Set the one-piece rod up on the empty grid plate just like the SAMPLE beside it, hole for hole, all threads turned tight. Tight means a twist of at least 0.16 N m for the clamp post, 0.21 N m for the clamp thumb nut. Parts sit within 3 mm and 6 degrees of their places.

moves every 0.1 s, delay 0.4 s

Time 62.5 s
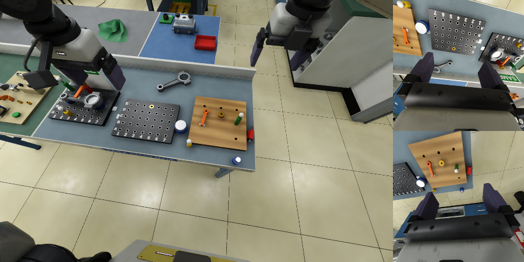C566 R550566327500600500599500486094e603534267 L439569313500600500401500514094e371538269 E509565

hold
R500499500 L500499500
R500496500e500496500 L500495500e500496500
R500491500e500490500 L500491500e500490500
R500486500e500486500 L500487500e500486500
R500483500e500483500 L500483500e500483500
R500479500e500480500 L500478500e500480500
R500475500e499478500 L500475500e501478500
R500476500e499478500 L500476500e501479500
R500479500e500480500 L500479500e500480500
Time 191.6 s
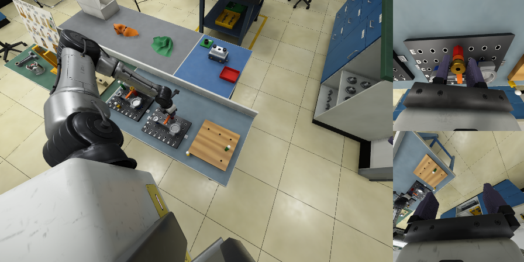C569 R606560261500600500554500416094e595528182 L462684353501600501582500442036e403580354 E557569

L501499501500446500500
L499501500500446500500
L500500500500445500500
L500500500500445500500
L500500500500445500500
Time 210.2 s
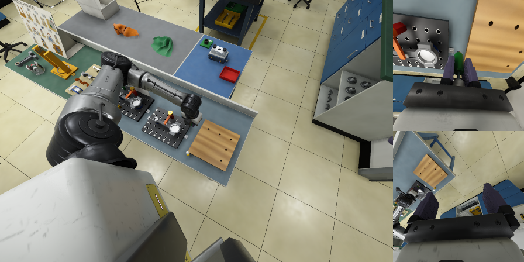C569 R606560261500600500554500416094e595528182 L494668331500600500587500451019e423599357 E557569

L448494532500486500500
L448496532500486501500
L450499531501486501500
L456507527501488500500
L463517522500490500500
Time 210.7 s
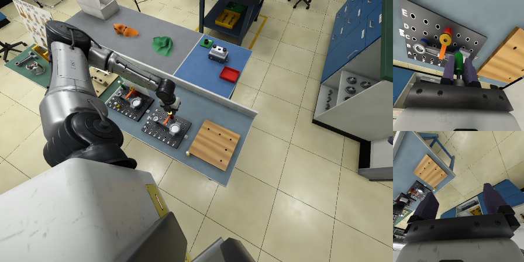C569 R606560261500600500554500416094e595528182 L466665349500600500597500475019e401573354 E557569

L474524516500493500500
L484527510500496500500
L491530506500497500500
L494531503
L497527501
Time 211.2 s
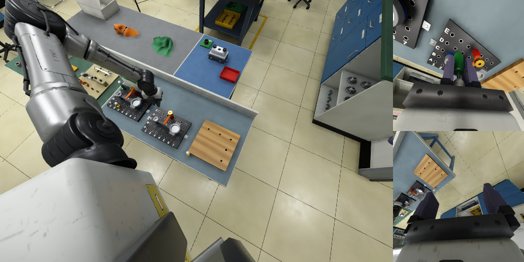C569 R606560261500600500554500416094e595528182 L442669363500600500600500498019e394558350 E557569

L500521501
L500512500
hold
hold
hold
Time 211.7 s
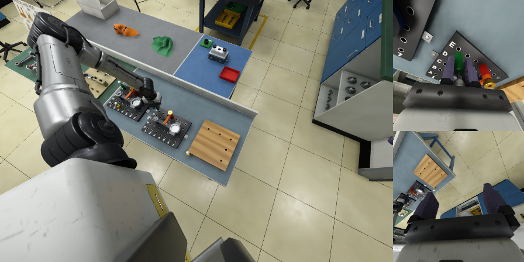C569 R606560261500600500554500416094e595528182 L438685366500600500600500501019e397568352 E557569

L500501500
L500503500
L500505500
L500506500
L500507500
L500507500
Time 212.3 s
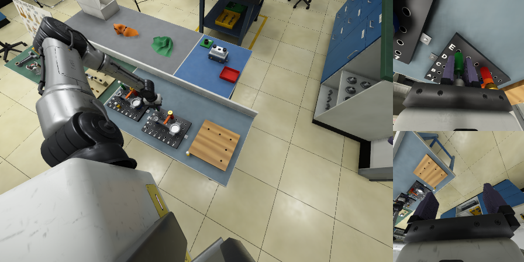C569 R606560261500600500554500416094e595528182 L438687366500600500600500501019e398571352 E557569

L500508500
L500506500
L500503500
hold
hold
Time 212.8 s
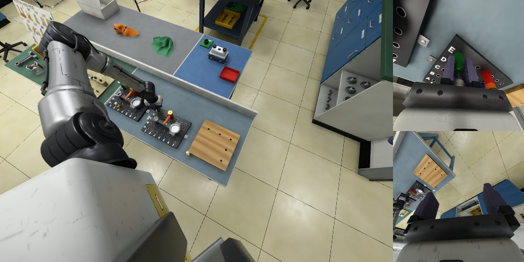C569 R606560261500600500554500416094e595528182 L438691366500600500600500501019e399573353 E557569

L500500500500500500513
hold
hold
hold
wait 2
L500493500
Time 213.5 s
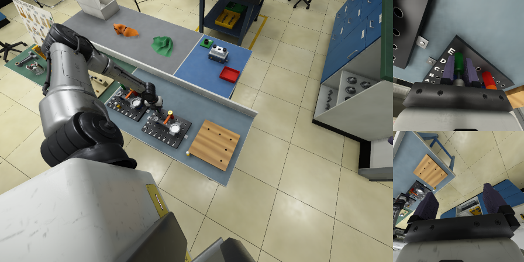C569 R606560261500600500554500416094e595528182 L438692365500600500600500501023e399575353 E557569

L500482500
L500470501
L500462500
L504466495500500500504
L511479485
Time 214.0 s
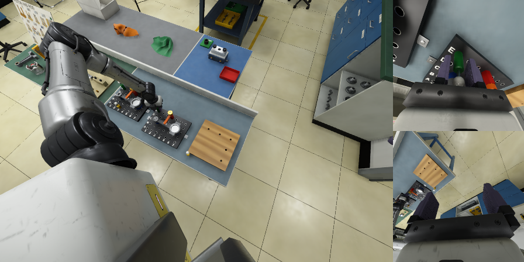C569 R606560261500600500554500416094e595528182 L438690365500600500600500501032e399574353 E557569

L520492471
L529500457
L535503450
L537504448
L537504448
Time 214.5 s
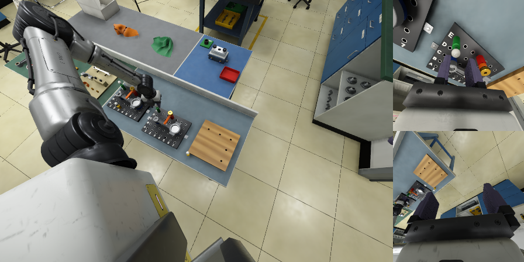C569 R606560261500600500554500416094e595528182 L441675361500600500600500501036e396561351 E557569

L537503447
L538503447e524546505
L537504447
L537503448
L536503447
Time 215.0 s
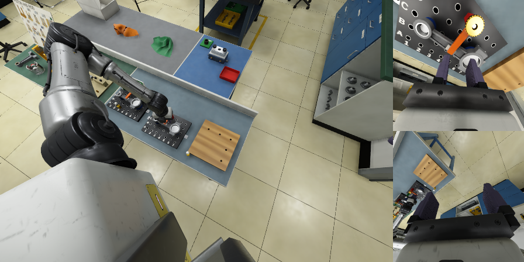C569 R606560261500600500554500416094e595528182 L460676334500600500600500501036e400575353 E557569

L536503449
L534503452
L526506463
L515511478
L505510491
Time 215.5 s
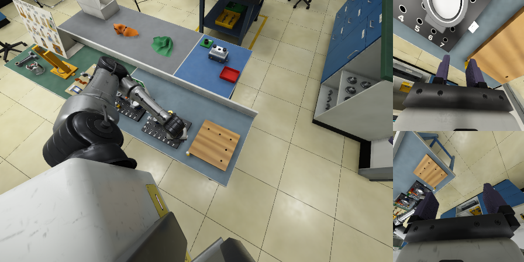C569 R606560261500600500554500416094e595528182 L480677305500600500600500501036e416602353 E557569

L501505498
hold
L500500500
hold
L499506500
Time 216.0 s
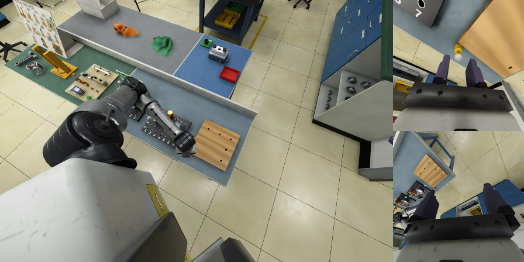C569 R606560262500600500554500416094e595528182 L490681292500600500600500501036e431621347 E557569

L499517499
L499526499
L500531500
L500528500
L500521500
L500512500
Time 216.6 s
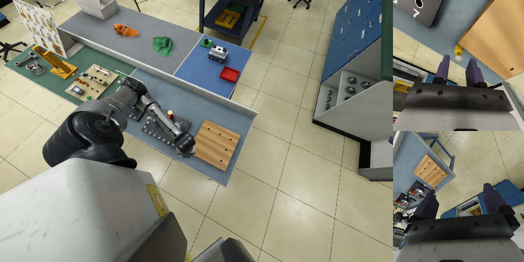C569 R606560261500600500554500416094e595528182 L490685291500600500600500501036e431622346 E557569

L500505500
L500501500
hold
L500500500500499500464
hold
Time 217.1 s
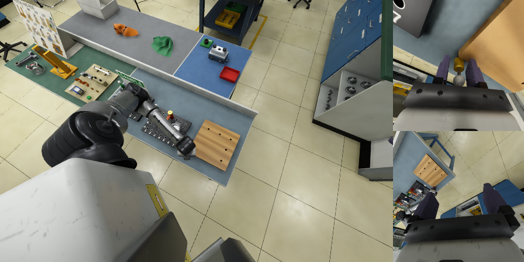C569 R606560261500600500554500416094e595528182 L490697291500600500600500501036e431626343 E557569

L500500500500500500500
hold
hold
hold
hold
hold
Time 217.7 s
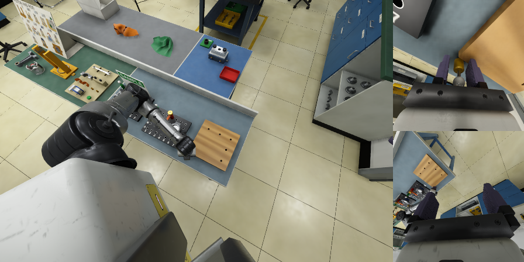C569 R606560261500600500554500416094e595528182 L490698291500600500600500502036e431626342 E557569

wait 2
L498487501
L495474503
L485469511
L473471519
L459481528
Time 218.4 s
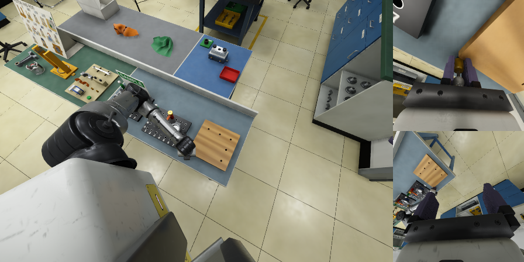C569 R606560261500600500554500416094e595528182 L490698291500600500600500502019e431626342 E557569

L449493534
L445499536
L446500537
L446500537
L447501536
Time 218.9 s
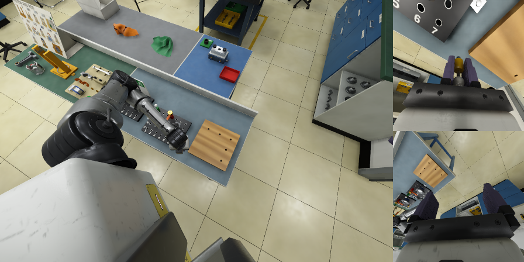C569 R606560261500600500554500416094e595528182 L478684299500600500600500502019e419612349 E557569

L452504532
L462509526
L476516515
L490519506
L498514501
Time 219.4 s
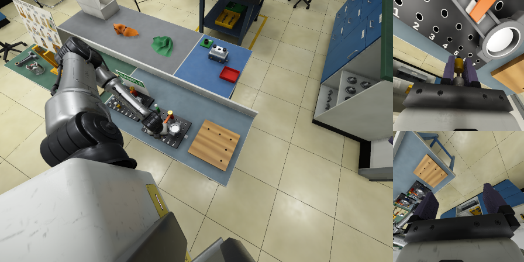C569 R606560261500600500554500416094e595528182 L449684319500600500600500502019e400581352 E557569

hold
L500500501
hold
hold
hold
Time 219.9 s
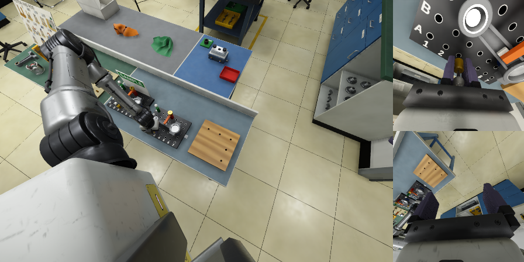C569 R606560261500600500554500416094e595528182 L437691326500600500600500502019e398578352 E557569

L500501500
L500503499
L501506499
L501507500
L500507500
L500507500
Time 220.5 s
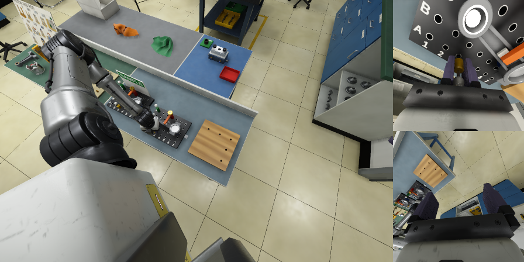C569 R606560261500600500554500416094e595528182 L437692327500600500600500502019e398578352 E557569

L500507500
L500506500
hold
L500501500
hold
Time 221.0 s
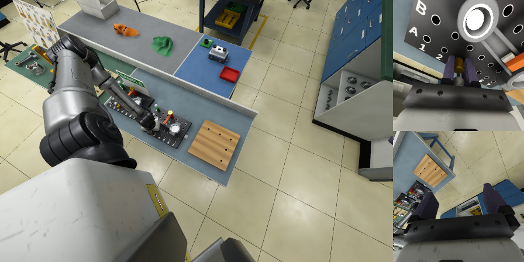C569 R606560261500600500554500416094e595528182 L437695326500600500600500502019e399581351 E557569

hold
L500501500499500500513
hold
hold
hold
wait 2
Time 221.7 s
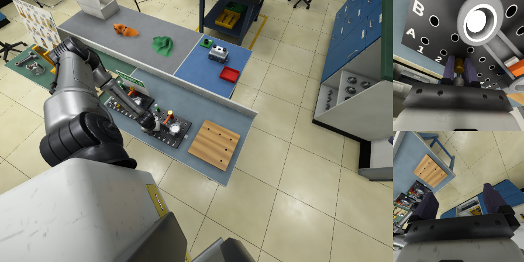C569 R606560261500600500554500416094e595528182 L437697326500600499600500502019e399583351 E557569

L500494500
L500484500
L500472500
L500462500
L500456500
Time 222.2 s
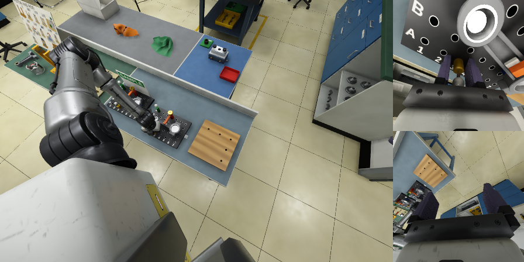C569 R606560261500600500554500416094e595528182 L437697326500600499600500502032e399583351 E557569

L500454501
L496455503500500500540
L490457508500500500540e491451488
L480463516500500500540
L469472525500500500540
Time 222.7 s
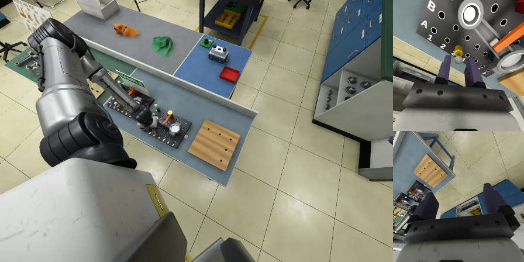C569 R606560261500600500554500416094e595528182 L438681326500600499600500502032e396568351 E557569

L461480531500500500540
L460485533500500500540
L465488529500500500540
L475492521500500500533
L486496512
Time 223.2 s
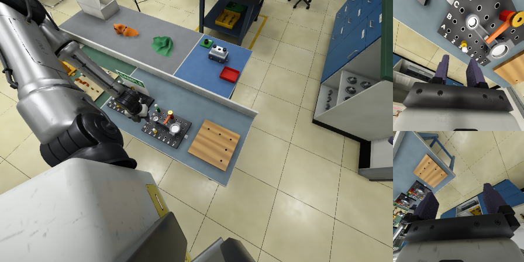C569 R606560261500600500554500416094e595528182 L429660333500600500600500502043e393541345 E557569

L494499505
hold
hold
hold
hold
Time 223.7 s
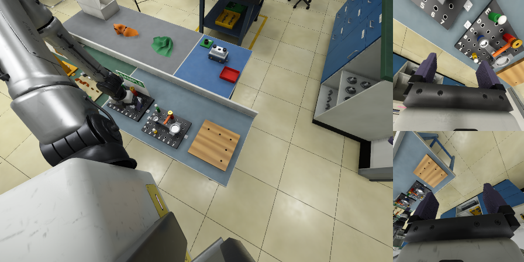C569 R606560261500600500554500416094e595528182 L413654346500600500600500502088e400527344 E557569

hold
hold
hold
hold
hold
